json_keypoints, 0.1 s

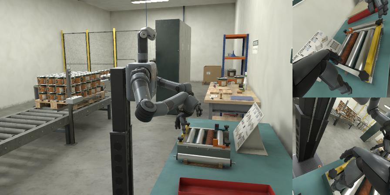R 318 -115 167, -2 -1 -100, -43 90 0, 82, tips 17 -3 124, 28 95 125, 6 97 125, -13 40 67. L 409 243 182, 0 0 -100, -73 69 0, 82, tips 17 3 124, 28 -95 125, 6 -96 125, -13 -41 67. Base. Camera 354 -1619 666, -17 97 -19, 99 17 -1
{"right": {"points": [320.5, -113.7, 286.7, 340.0, -160.9, 166.7, 296.0, -68.8, 166.7], "thumb": [17.0, -2.6, 124.1], "index": [28.0, 95.5, 124.9], "middle": [5.6, 96.6, 124.5], "ring": [-13.1, 40.3, 66.8]}, "left": {"points": [408.8, 243.1, 301.7, 371.9, 278.6, 181.7, 446.1, 208.2, 181.7], "thumb": [17.0, 2.9, 124.1], "index": [28.0, -95.5, 124.9], "middle": [5.6, -96.5, 124.5], "ring": [-13.1, -40.7, 66.8]}, "base": [0.0, 0.0, 0.000]}

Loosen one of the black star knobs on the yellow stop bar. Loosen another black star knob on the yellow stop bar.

{"right": {"points": [319.4, -113.5, 261.6, 330.1, -153.8, 141.6, 305.8, -74.5, 141.5], "thumb": [17.0, 7.2, 123.5], "index": [27.0, 84.5, 124.8], "middle": [5.6, 84.7, 124.5], "ring": [-12.9, 40.0, 66.3]}, "left": {"points": [377.7, 231.1, 275.0, 347.8, 260.1, 155.0, 408.2, 202.8, 155.0], "thumb": [17.0, -6.8, 123.5], "index": [27.0, -84.4, 124.9], "middle": [5.6, -84.6, 124.5], "ring": [-13.0, -40.7, 66.7]}}
